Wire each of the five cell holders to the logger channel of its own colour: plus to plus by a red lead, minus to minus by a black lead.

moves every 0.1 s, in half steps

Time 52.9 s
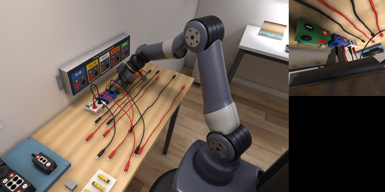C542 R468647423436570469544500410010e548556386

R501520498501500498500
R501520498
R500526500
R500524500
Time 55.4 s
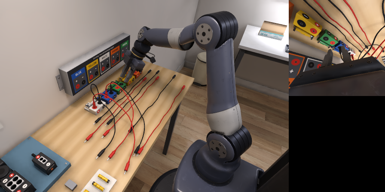C542 R483637433459590483554509416030e554551380

R550496537524490474500
R548496536523490476500
R547498535523490476500
R546500537525490475500
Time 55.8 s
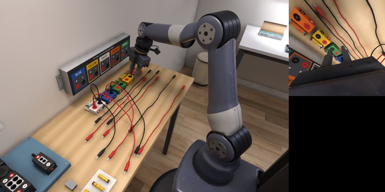C542 R494636441478597498563512423030e555550379

R547498538525490475500
R548498536524490474500
R548500536523490476500
R548500536523490476500
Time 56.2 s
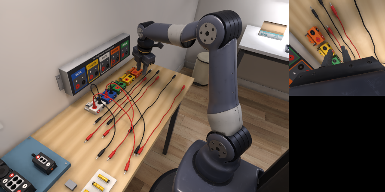C542 R504636449496599515571513431030e555549378

R550500537524490474500
R548498536524490474500
R548498536525490475500
R548502536525490475500
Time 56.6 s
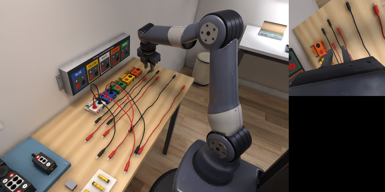C542 R515636458512594532578511439030e555549377

R548506536524490474500
R545512534523490476500
R541524532523490476500
R535536527524490474500
